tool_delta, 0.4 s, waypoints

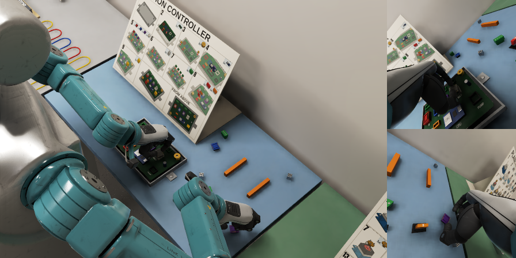R 119 1098 560, 3 100 1, 100 -3 6, 23, tips 16 21 106, 17 73 107, 6 43 75. L -83 1090 789, 8 99 7, -79 11 -60, 4, tips 16 -33 106, 19 -59 109, 6 -45 63. Base. Camera 1917, 1 78 63, 100 -1 0

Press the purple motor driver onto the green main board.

R500500500t500500500i499500500m500500500 L497499503500500500496t501496497i501509495m500500500 B500500500
